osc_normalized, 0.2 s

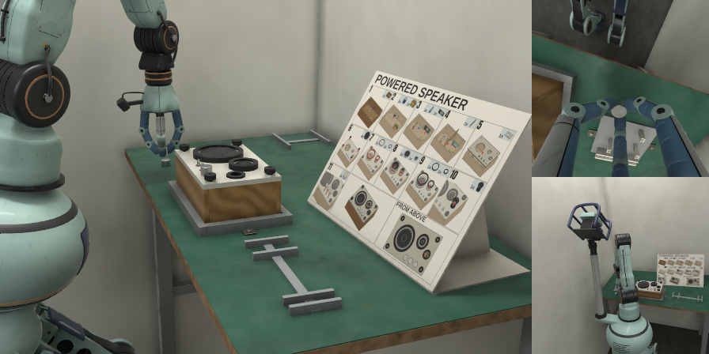R 239 171 68, 0 0 -100, 20 98 0, 15, tips 0 -16 146, 11 7 146, -14 8 146. Base. Camera -30 -1246 481, 33 89 -32, 94 -34 0

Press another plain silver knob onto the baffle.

[0.018, -0.170, 0.239, 0.002, 0.002, -0.291, 0.99, 0.000, 0.000, 0.000, 0.000, 0.000, 0.000, 0.000, 0.000, 0.000, 0.000, 0.000, 0.000]
